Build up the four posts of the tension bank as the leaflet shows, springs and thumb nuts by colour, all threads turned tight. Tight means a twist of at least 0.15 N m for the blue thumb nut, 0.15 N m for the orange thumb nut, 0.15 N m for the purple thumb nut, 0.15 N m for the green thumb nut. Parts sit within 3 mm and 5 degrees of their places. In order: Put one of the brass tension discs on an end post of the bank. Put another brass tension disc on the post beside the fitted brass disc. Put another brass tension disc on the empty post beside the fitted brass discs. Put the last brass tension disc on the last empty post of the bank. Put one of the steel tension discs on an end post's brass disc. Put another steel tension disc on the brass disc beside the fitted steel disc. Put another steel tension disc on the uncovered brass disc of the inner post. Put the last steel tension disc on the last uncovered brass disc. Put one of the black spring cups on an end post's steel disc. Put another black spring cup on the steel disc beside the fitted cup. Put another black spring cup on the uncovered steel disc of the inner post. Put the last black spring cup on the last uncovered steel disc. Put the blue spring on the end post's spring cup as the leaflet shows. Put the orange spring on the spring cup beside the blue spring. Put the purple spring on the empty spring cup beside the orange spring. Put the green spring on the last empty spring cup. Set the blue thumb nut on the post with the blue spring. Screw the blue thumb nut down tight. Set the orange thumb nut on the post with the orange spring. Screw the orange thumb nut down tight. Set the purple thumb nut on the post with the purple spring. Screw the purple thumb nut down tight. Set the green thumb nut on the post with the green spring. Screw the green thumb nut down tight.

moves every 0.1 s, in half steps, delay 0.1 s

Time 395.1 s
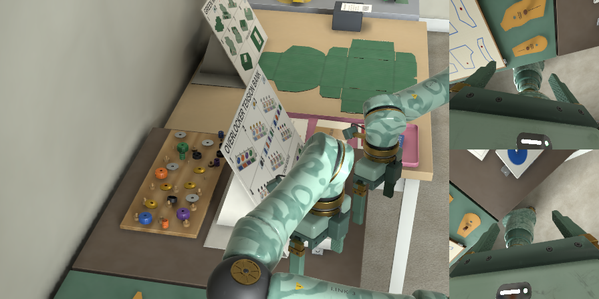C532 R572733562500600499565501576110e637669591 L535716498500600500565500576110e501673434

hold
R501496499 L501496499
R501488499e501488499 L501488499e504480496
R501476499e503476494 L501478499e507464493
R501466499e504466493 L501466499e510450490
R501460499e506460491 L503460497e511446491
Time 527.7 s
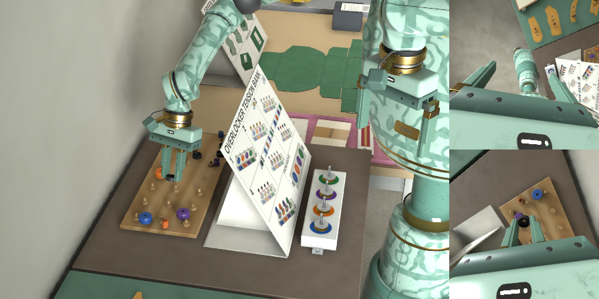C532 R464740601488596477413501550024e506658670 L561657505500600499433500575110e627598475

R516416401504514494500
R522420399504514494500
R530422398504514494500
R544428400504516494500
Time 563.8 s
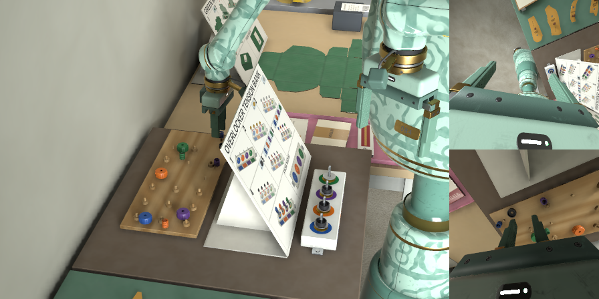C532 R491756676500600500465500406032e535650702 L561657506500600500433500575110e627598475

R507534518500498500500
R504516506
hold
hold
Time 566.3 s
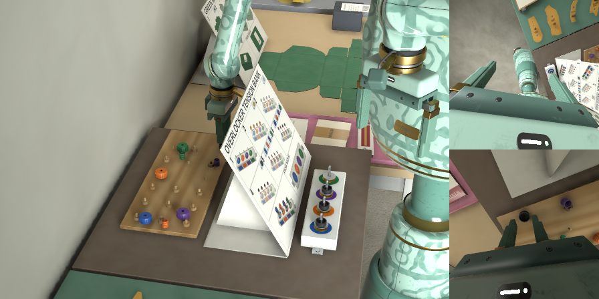C532 R493763680500600500466500406032e515640692 L561657505500600499433500575110e627598475

R500516500
R500530500e499528490
R500530498
R498520500
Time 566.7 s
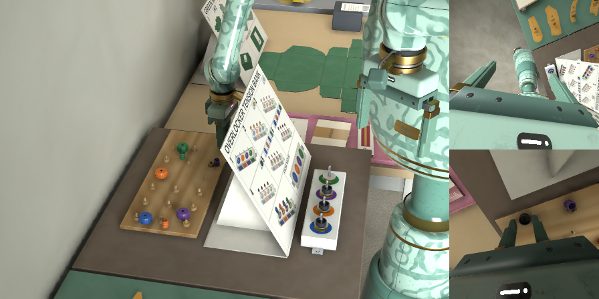C532 R493767680500600499466500406032e515643691 L561657506500600499433500575110e627598475

hold
hold
hold
R502500500
R502500500502500500483
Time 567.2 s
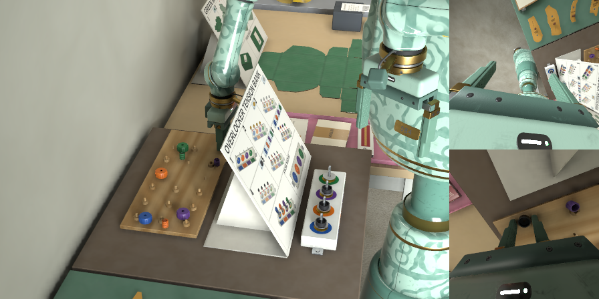C532 R493768680500600500466500406032e515646690 L561657505500600499433500575110e627598475

hold
hold
hold
R500496500
R500478500
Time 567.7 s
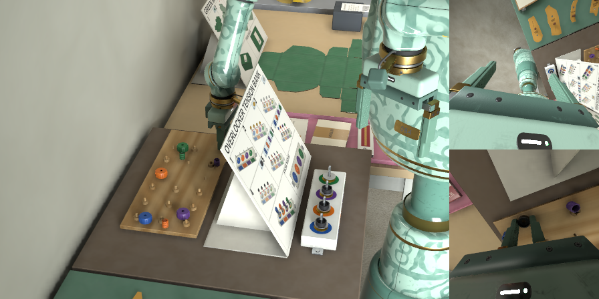C532 R493768680500600500466500406024e515645690 L561657505500600499433500575110e627598475

R498456496
R490436473500506500500
R481426447498514500500
R471426420500518500500
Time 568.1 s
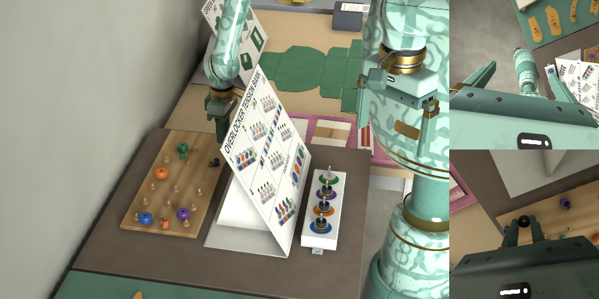C532 R492761678500600500465500406024e514638692 L561657506500600499433500575110e627598475

R464434400500522500500
R461442387500524500500
R461448383500526500500
R461452381500530500500
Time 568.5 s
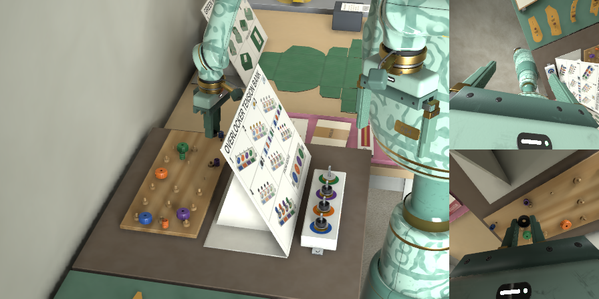C532 R484745655500600500449500414024e512635690 L561657505500600499433500575110e627598475

R463454382500532500500
R465456380500532500500
R467456378500534502500
R469456378500536502500
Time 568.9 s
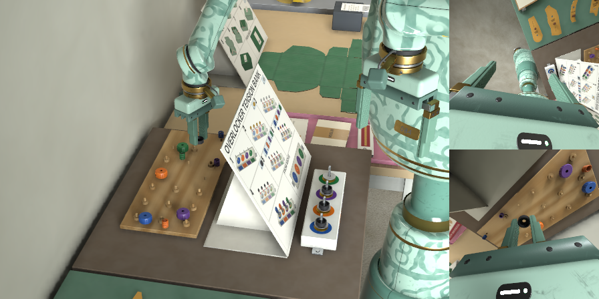C532 R476735630500600500431500428024e508645682 L561657506500600499433500575110e627598475

R473456378500536502500
R477456378500536500500
R483456377500538500500
R492456375500540502500
